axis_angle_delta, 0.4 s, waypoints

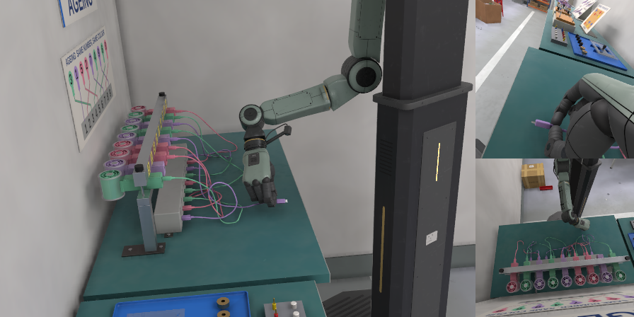R 102 338 24, -20 -17 -97, -68 73 2, 0, tips 22 47 128, 26 65 130, 8 53 76, -13 51 67. Base. Camera -986 1089 713, 80 -47 -38, -53 -84 -7

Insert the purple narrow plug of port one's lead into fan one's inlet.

position: 4.4 -1.6 -1.3; rotation: -0.06 -0.02 1.00 16.3; thumb: 0.1 0.8 -0.4; index: 0.0 -0.7 -0.3; middle: 0.0 0.0 0.0; ring: 0.0 0.0 0.0
base: 0.0 0.0 0.0
